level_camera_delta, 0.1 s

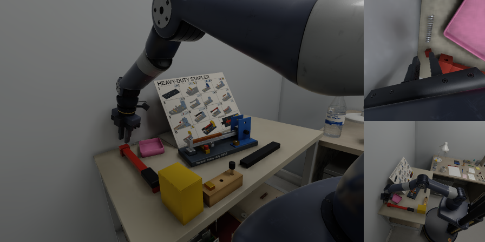R -260 269 644, -30 94 17, 82 34 -46, 23. Camera 318, -2 31 95, 100 8 0

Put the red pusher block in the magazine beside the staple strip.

R501507500
